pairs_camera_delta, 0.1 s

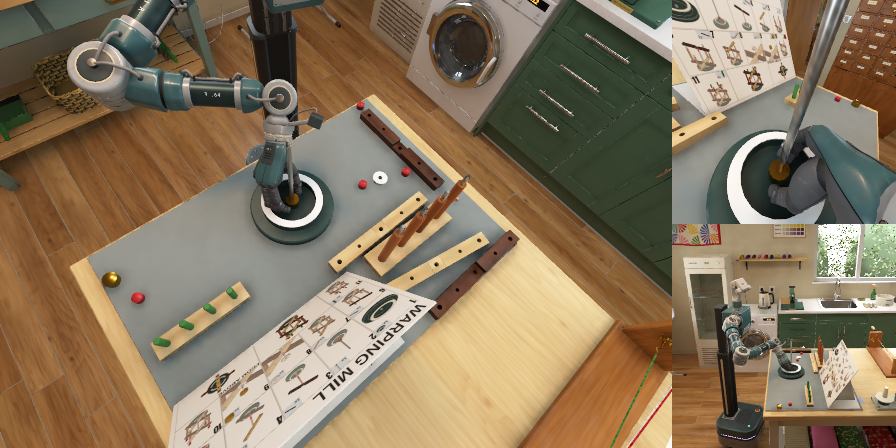R -106 -60 765, 27 60 75, -54 74 -39, 38, tips 15 20 125, 24 73 125, 6 72 126, -10 42 57, -22 41 51. Base. Camera 726, 9 -41 -91

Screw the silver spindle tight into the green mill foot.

position x=+0 y=+0 z=+0 rotation rx=+0.0 ry=+0.0 rz=+0.0 grip=+4 thumb thumb_x=+0 thumb_y=-2 thumb_z=+0 index index_x=+0 index_y=+2 index_z=+0 middle middle_x=+0 middle_y=+2 middle_z=+0 ring ring_x=+0 ring_y=-1 ring_z=+5 little little_x=+1 little_y=-2 little_z=+5 | base forward=+0 left=+0 turn_left=+0.0
